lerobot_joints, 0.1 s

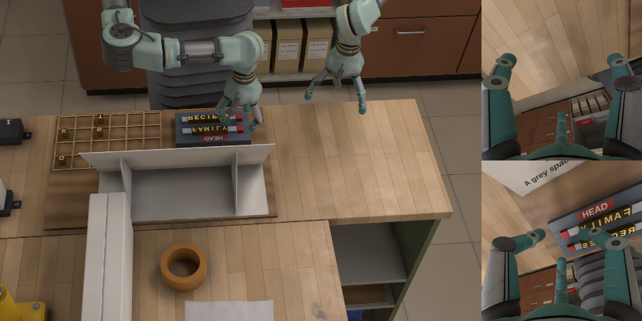R joints 89 4 -92 91 -124 106 24, 455 64 942, 0 0 -100, -87 -50 0, 60, tips 0 -38 146, 33 19 147, -33 19 146. L joints 106 59 -106 111 -115 102 -71, 450 321 990, 0 0 -100, 0 -100 0, 142, tips 0 82 147, 71 -41 147, -71 -41 147. Torso joints 375. Base. Camera 1572 -190 2214, -60 14 -78, 19 98 2
{"right_j1.pos": 89.4, "right_j2.pos": 4.3, "right_j3.pos": -92.5, "right_j4.pos": 91.4, "right_j5.pos": -124.3, "right_j6.pos": 105.6, "right_j7.pos": 23.7, "right_grip.pos": 42, "right_thumb_x.pos": 0.0, "right_thumb_y.pos": -37.7, "right_thumb_z.pos": 146.4, "right_index_x.pos": 33.0, "right_index_y.pos": 18.9, "right_index_z.pos": 146.6, "right_middle_x.pos": -33.0, "right_middle_y.pos": 19.2, "right_middle_z.pos": 146.4, "left_j1.pos": 106.3, "left_j2.pos": 58.9, "left_j3.pos": -106.4, "left_j4.pos": 111.2, "left_j5.pos": -115.1, "left_j6.pos": 102.3, "left_j7.pos": -71.0, "left_grip.pos": 100, "left_thumb_x.pos": 0.0, "left_thumb_y.pos": 82.0, "left_thumb_z.pos": 146.6, "left_index_x.pos": 71.1, "left_index_y.pos": -41.0, "left_index_z.pos": 146.5, "left_middle_x.pos": -71.1, "left_middle_y.pos": -41.0, "left_middle_z.pos": 146.5, "t1.pos": 374.7, "forward.pos": 0.0, "left.pos": 0.0, "turn_left.pos": 0.0}

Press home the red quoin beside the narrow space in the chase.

{"done": true}
